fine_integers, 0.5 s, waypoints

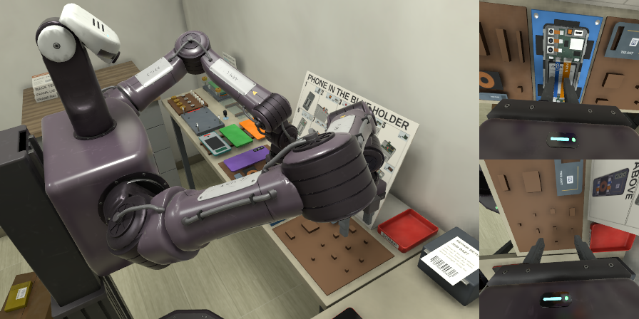R 520 -234 86, -1 0 -100, 100 0 -1, 61. L 468 0 36, 0 0 -100, 0 -100 0, 18. Base. Camera 75 -651 723, 31 75 -58, 88 -45 -11
51986,-23405,8635,-22188,-22222,122,6056,46805,-26,3610,-31413,3,61,1790,0,0,0

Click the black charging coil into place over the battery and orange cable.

51802,-23369,8785,-22203,-22238,102,6056,46040,6736,4933,-31443,4,-28,7361,-5,3,4
